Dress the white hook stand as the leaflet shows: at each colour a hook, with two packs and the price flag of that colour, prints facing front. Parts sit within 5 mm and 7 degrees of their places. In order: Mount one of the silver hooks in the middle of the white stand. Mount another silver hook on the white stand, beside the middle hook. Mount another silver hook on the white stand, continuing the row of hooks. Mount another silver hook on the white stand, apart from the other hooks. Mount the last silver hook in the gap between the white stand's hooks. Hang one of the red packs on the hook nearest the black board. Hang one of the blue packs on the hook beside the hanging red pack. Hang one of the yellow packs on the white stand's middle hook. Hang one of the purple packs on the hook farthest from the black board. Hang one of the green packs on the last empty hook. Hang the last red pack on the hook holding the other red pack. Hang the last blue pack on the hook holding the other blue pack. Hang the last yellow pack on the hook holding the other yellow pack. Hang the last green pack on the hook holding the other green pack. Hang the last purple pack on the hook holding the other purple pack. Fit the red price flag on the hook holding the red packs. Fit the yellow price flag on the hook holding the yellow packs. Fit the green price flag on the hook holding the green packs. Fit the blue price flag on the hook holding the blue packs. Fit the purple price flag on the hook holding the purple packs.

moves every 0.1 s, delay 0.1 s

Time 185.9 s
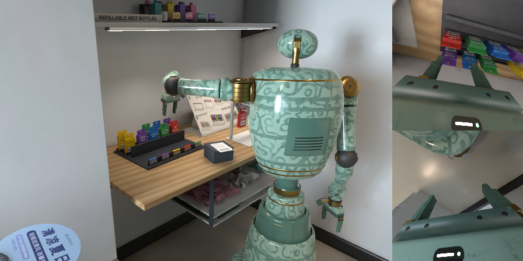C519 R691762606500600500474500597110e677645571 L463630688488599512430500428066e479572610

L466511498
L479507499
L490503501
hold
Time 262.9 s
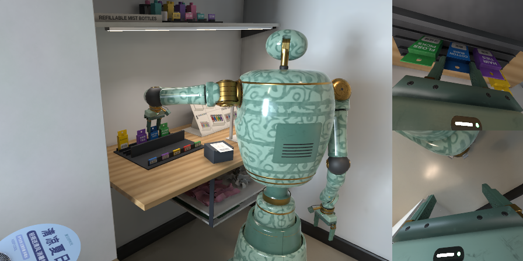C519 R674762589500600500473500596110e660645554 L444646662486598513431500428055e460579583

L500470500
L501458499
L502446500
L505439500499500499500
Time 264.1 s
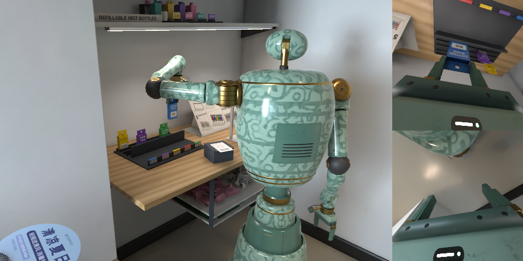C519 R674762589500600500473500596110e660645554 L476605661486598514430500428054e460570587

L568505499
L568505499
L568505498
L568504498499501499500
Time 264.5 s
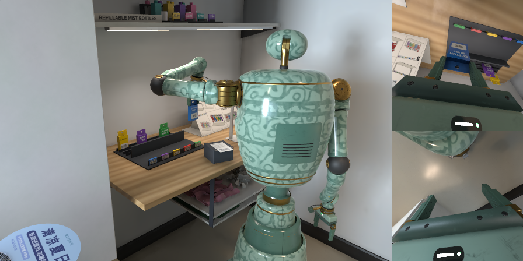C519 R674762589500600500473500596110e660645554 L504607660486598514430500429054e465568599

L568504498
L567505498
L568505498
L568504498
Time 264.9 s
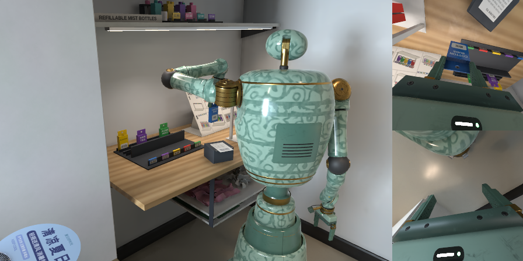C519 R674762589500600500473500596110e660645554 L532609659486598513429499429054e476564618

L568505499e550477538
L567505502500501499500e554470532
L565506509e556479528
L562509517e558497526
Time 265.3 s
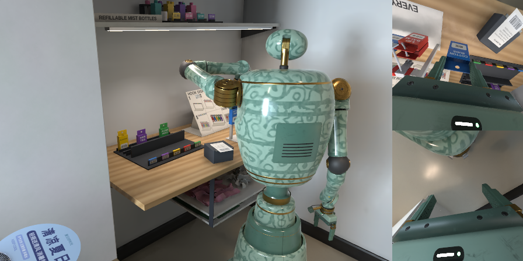C519 R674762589500600500473500596110e660645554 L561611659486598513429499430054e498554635

L558511527e557510523
L553512536
L548514543501501498500
L543514548
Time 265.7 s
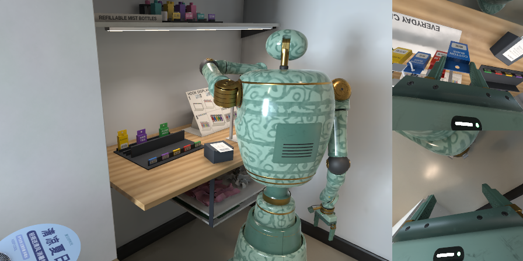C519 R674762589500600500473500596110e660645553 L585615669486598512429498430054e523555644

L536512547501501499500
L530508542
L520505531
L511503519
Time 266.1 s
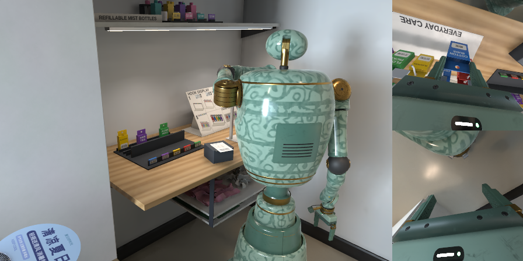C519 R674762589500600500473500596110e660645553 L601620689487599511428499431054e545564646

L504501510
L502500505
hold
hold
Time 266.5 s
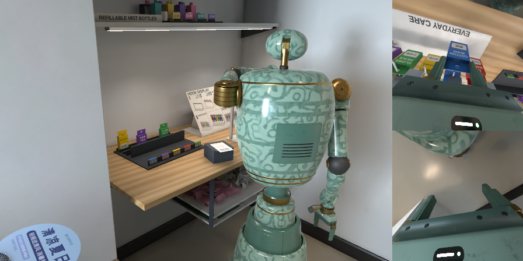C519 R674762589500600500473500596110e660645553 L604620694488599512428500431054e552566645

L500500500
hold
hold
L498501501
L495504504
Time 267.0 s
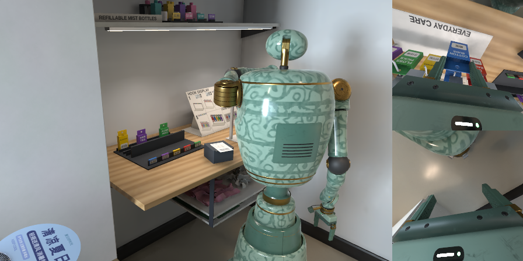C519 R674762589500600500473500596110e660645554 L604621694488598512428500431054e552566645

L490508508501500501500
L487511510
L487509511501500501500
L488507511
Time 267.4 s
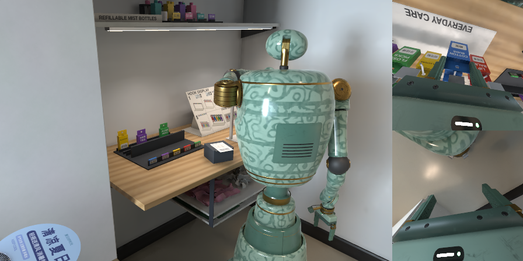C519 R674762589500600500473500596110e660645554 L600624698487598513428500431054e551568646

L489506511
L489505511
L491503509
L493502507
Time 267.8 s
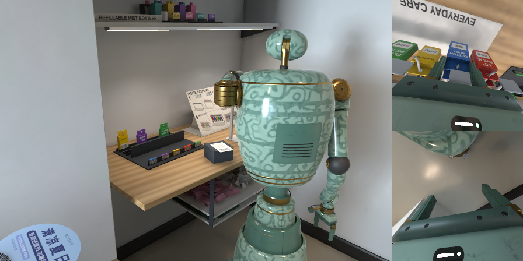C519 R674762589500600500473500596110e660645554 L595627703487598513428500431054e550571646

L496501504
hold
hold
hold
L500499500500500500512
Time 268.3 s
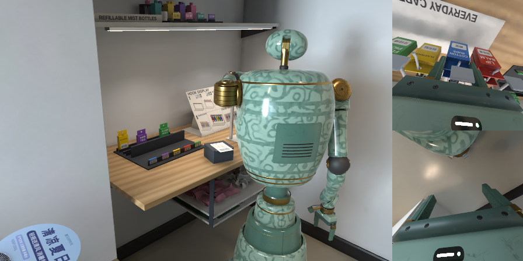C519 R674762589500600500473500596110e660645554 L594627704487598514428500431054e550571646

hold
hold
hold
L500496499
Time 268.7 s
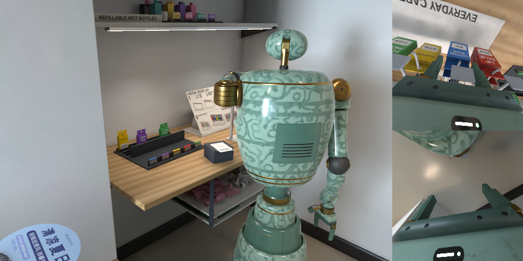C519 R674762589500600500473500596110e660645554 L594627705487598514428500431066e550571646

L500490499
L499478500
L499464500
L494454498
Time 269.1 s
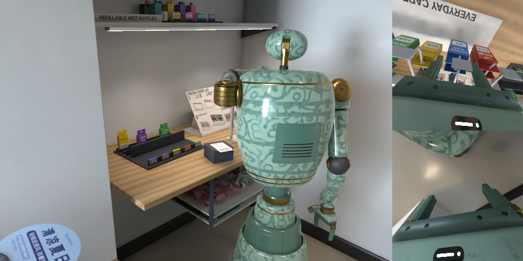C519 R674762589500600500473500596110e660645554 L594621705487598514428500431066e550569646

L485452494
L470461490
L454475485
L442490482
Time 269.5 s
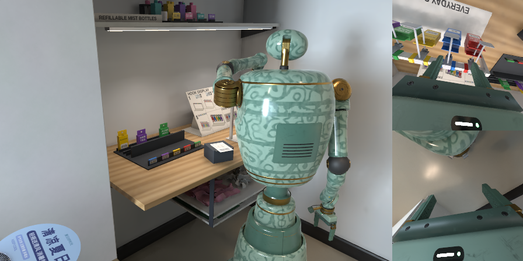C519 R674762589500600500473500596110e660645554 L588604702487598514428500431066e542558646

L437500479499499500500
L436507478
L436509478
L436509478
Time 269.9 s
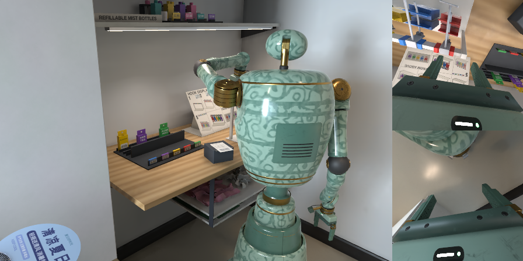C519 R674762589500600500473500596110e660645554 L559603693487598515428501431066e513556642

L436509478e445513471
L436510478
L436510478498499500500
L436509478
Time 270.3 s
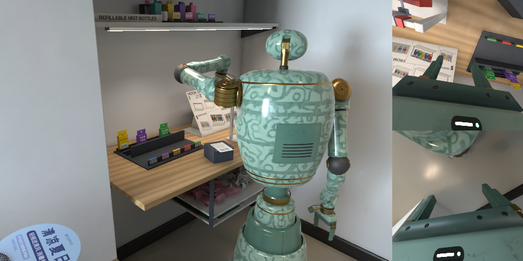C519 R674762589500600500473500596110e660645553 L531607685487598514428501431066e489560630

L436509478
L436509478
L436509478499499500500
L436509478
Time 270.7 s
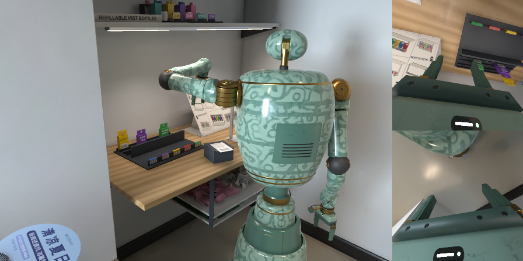C519 R674762589500600500473500596110e660645553 L504610676487598513428500430066e472565612

L437509478
L437508479500499501500
L437508479
L437507479
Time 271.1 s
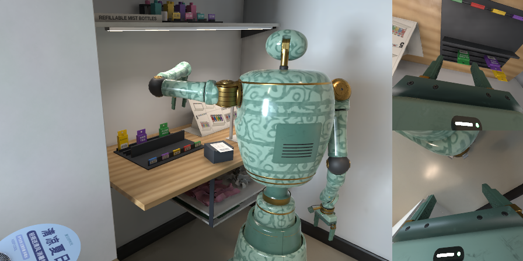C519 R674762589500600500473500596110e660645553 L477614667487598513429500429066e462569594

L437508479
L437508479500499500500
L437508479
L438507479
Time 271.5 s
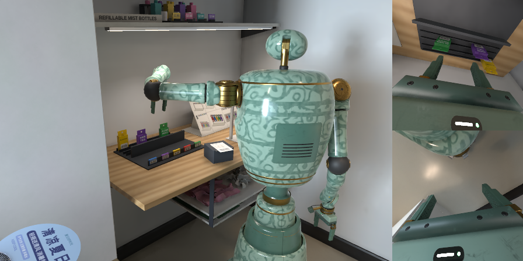C519 R674762589500600500473500596110e660645553 L449618658488598513430500429066e459571581

L438507479
L438509479
L438512480500499501500
L444518482
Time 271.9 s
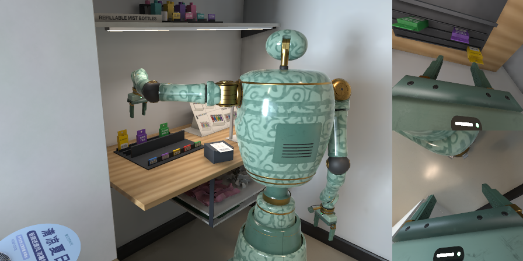C519 R674762589500600500473500596110e660645553 L423622650488598513430501429066e459572576

L454525485
L469526490
L485522496
L496515500
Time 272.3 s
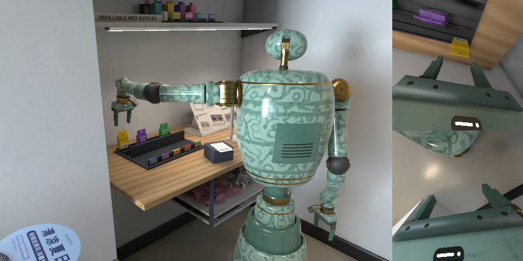C519 R674762589500600500473500596110e660645553 L405632644488598512430500428066e460574582

L500507501
hold
L501500500
hold
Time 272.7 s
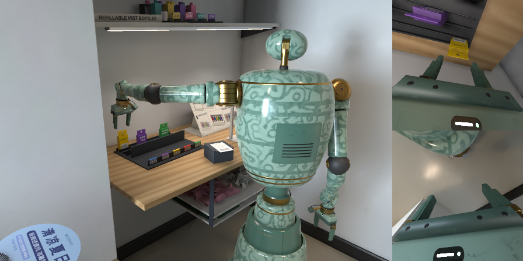C519 R674762589500600500473500596110e660645553 L405635644487598513430500428066e460576583

hold
hold
L501504500
L501510500
L501517499
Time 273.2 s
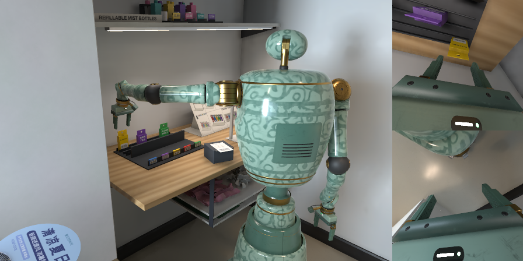C519 R674762589500600500473500596110e660645553 L405635644487598512430500428066e460576583

L501522499
L501520499501499500500
L501515500
L500508500
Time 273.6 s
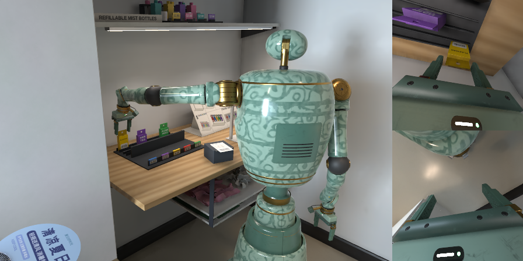C519 R674762589500600500473500596110e660645553 L405644644487598513431500428066e460578583

L500503500
hold
hold
L500500500500500500481
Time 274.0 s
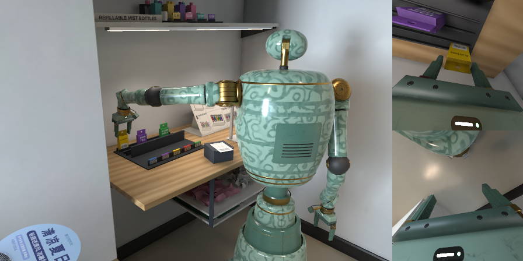C519 R674762589500600500473500596110e660645553 L405646644487598513431501428066e460579584

hold
L501500500
hold
hold
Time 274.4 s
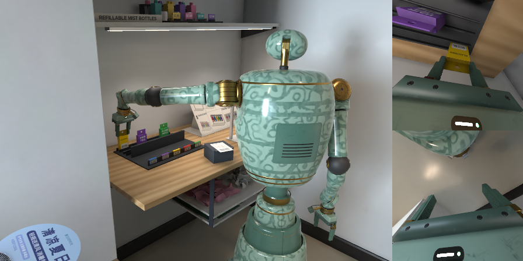C519 R674762589500600500473500596110e660645553 L405646644487598513431500428055e460579584

L500500500500500499490
hold
hold
hold
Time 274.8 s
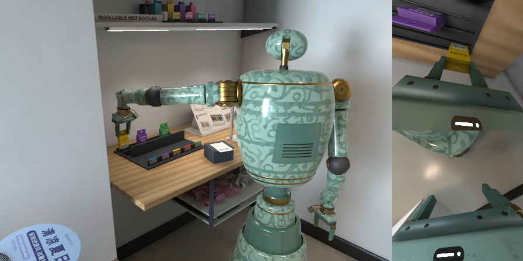C519 R674762589500600500473500596110e660645553 L405646644487598513431501428054e460579584

L500494500
L500486499
L501473499
L502462500
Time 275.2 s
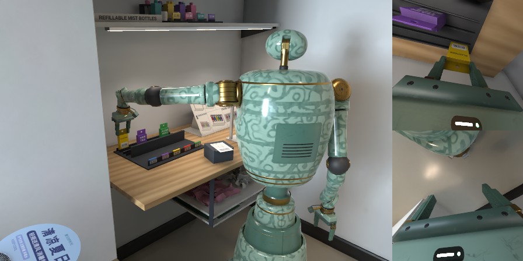C519 R674762589500600500473500596110e660645553 L405644644488598513431501428054e460578584

L505454500e498485492
L510451502e498485493
L520453502499501500500
L531459503
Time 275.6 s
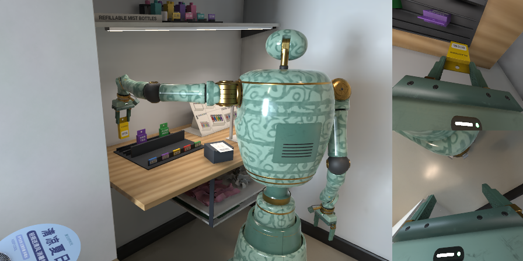C519 R674762589500600500473500596110e660645554 L407625644487598513431501428054e459572580

L541469504
L547478505
L551486506
L553490506
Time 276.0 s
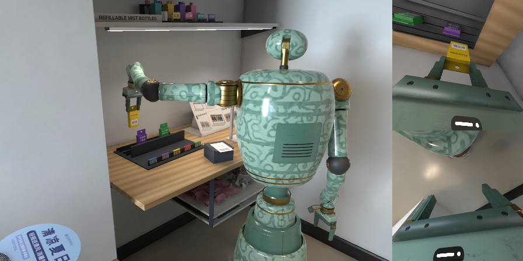C519 R674762589500600500473500596110e660645554 L421612645486598513430500428054e458570573

L554492506
L554493505500501499500
L554493505
L554493506
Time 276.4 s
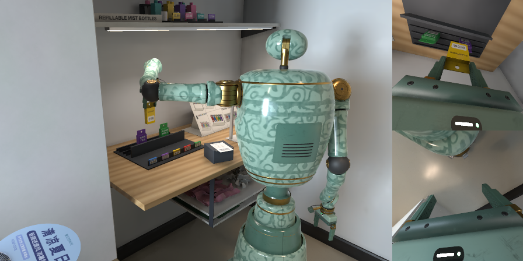C519 R674762589500600500473500596110e660645554 L446607648486598513430500428054e458570570

L555494506
L554495506
L551498506
L545501505e501496519
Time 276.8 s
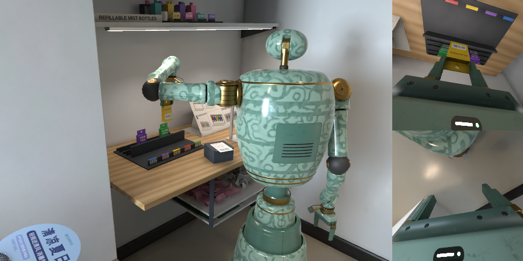C519 R674762589500600500473500596110e660645554 L468604650486598513430500429054e459569575

L532506503499501499500
L518509501
L508508500
hold
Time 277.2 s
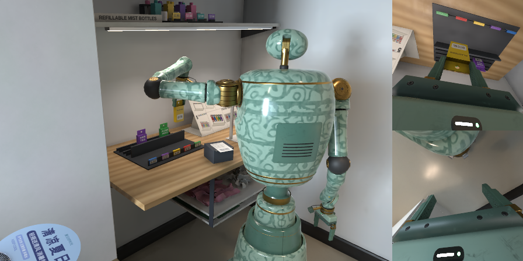C519 R674762589500600500473500596110e660645554 L482606651487598513429500429054e459569580

hold
hold
B501497500
B503488500
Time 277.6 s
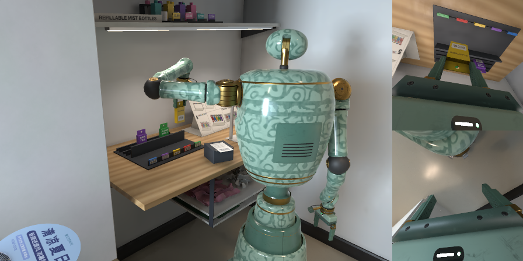C519 R674762589500600500473500596110e660645554 L483607651487598513429500429054e459569580

B505475500
B508462500
B511452499
B513445499
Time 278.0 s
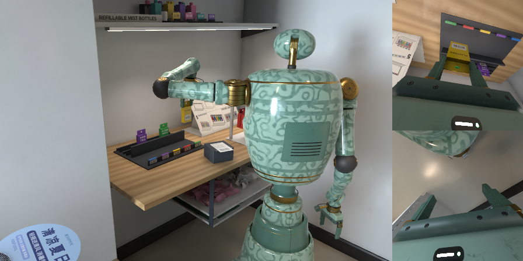C519 R686762593500600500473500596110e670645557 L495607655488598513429500429054e469569584

B513441500
B513440500
B513442499
B511448499
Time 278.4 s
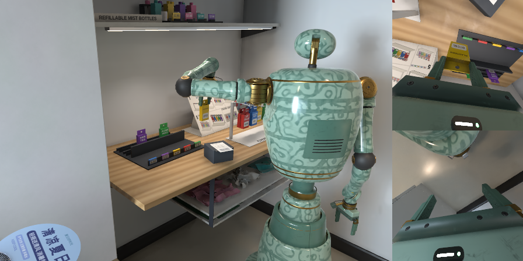C519 R711762601500600500473500596110e694645565 L520607663487598513429500429054e493569592

B509458500
B507470500
B504483500
hold
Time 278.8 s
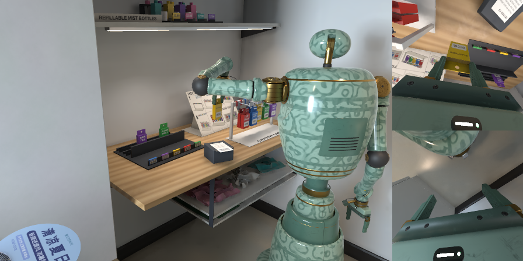C519 R726762606499600500473500596110e712645571 L536607669487598513429500429054e511569598

hold
hold
hold
hold
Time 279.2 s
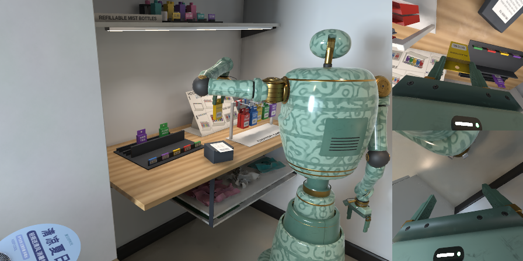C519 R727762606500600500473500596110e713645571 L536607669488598513429500429054e512569598

hold
hold
L506501499
L513503499
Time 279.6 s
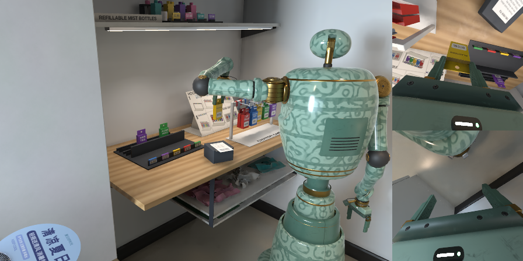C519 R727762606500600500473500596110e713645571 L536607669488598513429500429054e512569598

L524506498
L534509497
L543512496
L548514495
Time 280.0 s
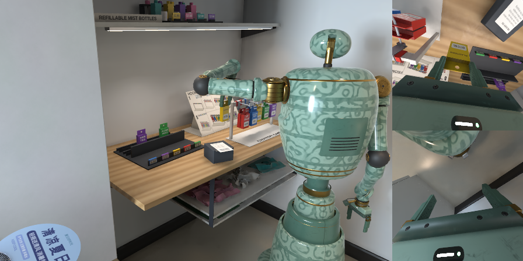C519 R727762606500600500473500596110e713645571 L547610668487598513429500429054e513569602

L550514496500501499500
L551513498
L550512503
L550510508
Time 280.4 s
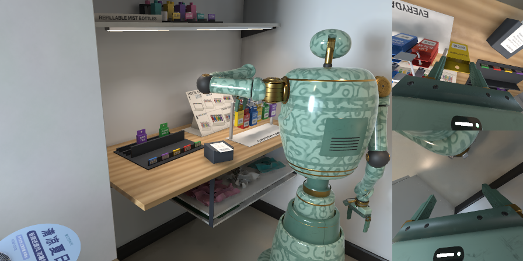C519 R727762606500600500473500596110e713645571 L569617667487598513429500430054e517570615

L549508515
L547507521500501500500
L543505528
L540502533
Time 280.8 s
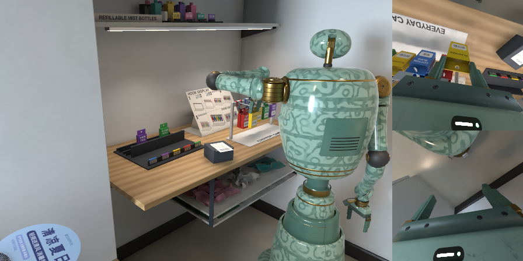C519 R727762606500600500473500596110e713645571 L589620674487598512428499430054e528570635

L537501536
L535500539
L533499541501501499500e537507526
L532499541
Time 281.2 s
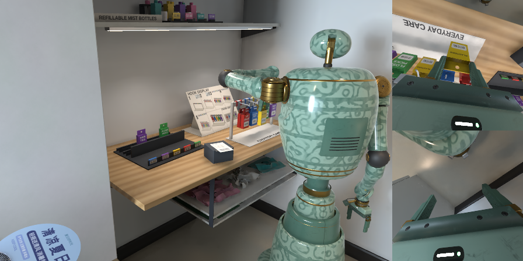C519 R727762606500600500473500596110e713645571 L605621689487598512428499430054e545569650

L528500539
L524499536
L515499527
L508499517
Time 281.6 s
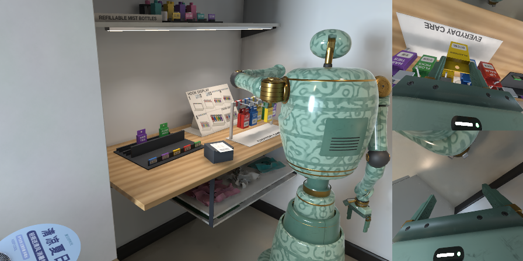C519 R727762606500600500473500596110e713645571 L616621703488599512428499431054e561571659

L502499509
L501499505
hold
hold
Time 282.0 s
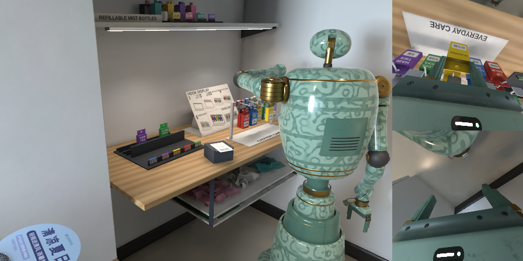C519 R727762606500600500473500596110e713645571 L619621708488598513428500431054e566572661

hold
L499500500
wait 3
L498501502
L496504504
